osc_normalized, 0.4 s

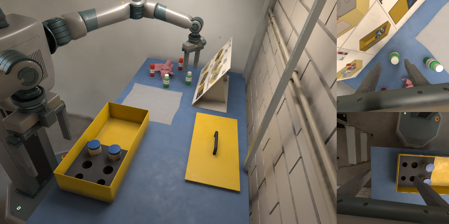R 445 -273 255, 0 0 -100, 0 100 0, 128. L 626 650 106, 0 0 -100, -55 -83 0, 68. Base. Camera 861 -576 765, -21 75 -63, 94 32 6

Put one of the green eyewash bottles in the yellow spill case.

[0.000, 0.000, 0.000, 0.000, 0.000, 0.000, -1.00, 0.008, -0.012, 0.003, 0.000, 0.000, 0.000, -0.07, 0.000, 0.000, 0.000]
